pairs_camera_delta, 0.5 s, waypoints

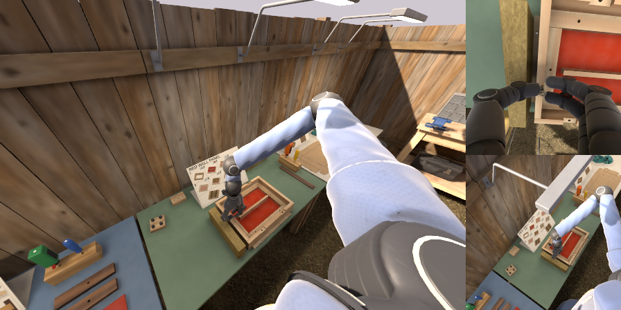R 2 344 873, 0 80 61, 77 -38 51, 7, tips 0 -16 158, 15 13 160, -15 13 160. Base. Camera 928, 0 -80 -60

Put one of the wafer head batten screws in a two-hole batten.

position x=+121 y=+35 z=-14 rotation rx=-0.4 ry=-6.5 rz=-5.2 grip=-1 thumb thumb_x=+0 thumb_y=+0 thumb_z=+0 index index_x=+0 index_y=+0 index_z=+0 middle middle_x=+0 middle_y=-1 middle_z=-1 | base forward=+0 left=+0 turn_left=+0.0
